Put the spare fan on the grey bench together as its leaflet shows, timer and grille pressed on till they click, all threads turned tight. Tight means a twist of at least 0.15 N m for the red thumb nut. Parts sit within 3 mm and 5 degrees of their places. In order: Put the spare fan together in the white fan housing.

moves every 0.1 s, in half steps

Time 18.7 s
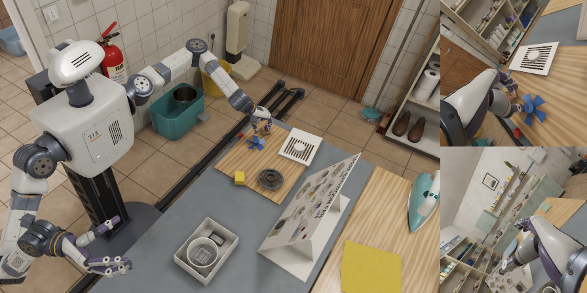C548 R439685344592487537537498407096t515488623i521606624m504606625r487607622l472604602e335758357 L547764521504600502407505464044t515483625i524424626m506423626r490460566l478461559e472703578

L516492535
L515492533
L516492535
L515492533
L515494533502498499500
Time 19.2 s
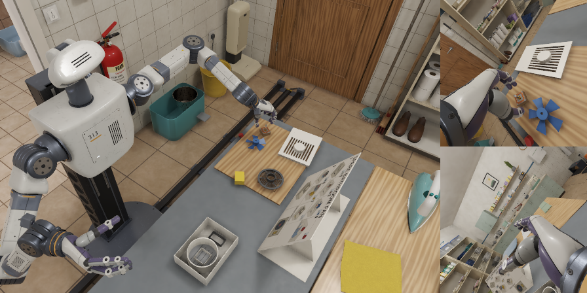C548 R439685344592487537537498407096t515488623i521606624m504606625r487607622l472604602e335758357 L551762529504600502407505463054t515488625i524419626m507419626r490460566l478461559e469701580

L515494533
L512494528
L509496522
L505498513
hold
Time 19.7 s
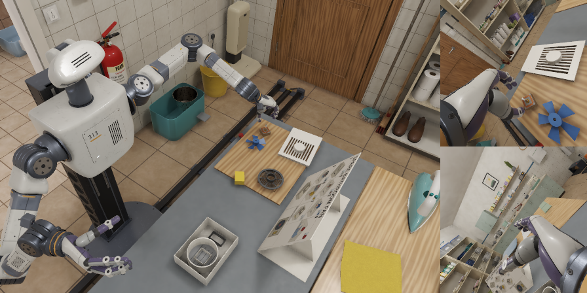C548 R439685344592487537537498407096t515488623i521606624m504606625r487607622l472604602e335758357 L553761536505600502407505463054t515488625i524419626m507419626r490460566l478461559e467699581

hold
hold
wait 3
L503538501
L505574504
L505582504498502501500
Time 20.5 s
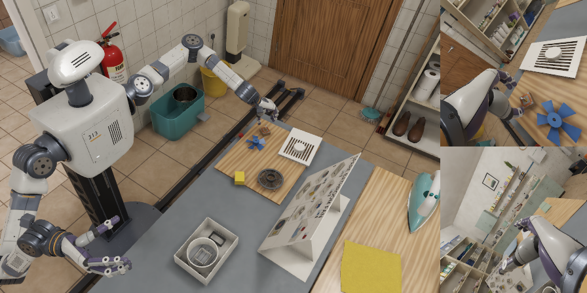C548 R439685344592487537537498407096t515488623i521606624m504606625r487607622l472604602e335758357 L554768536505600502407505462054t515488625i524419626m507419626r490460566l478461559e468700580

L504564503
L503552501499500498500
L500550500
L502534499
L501516502
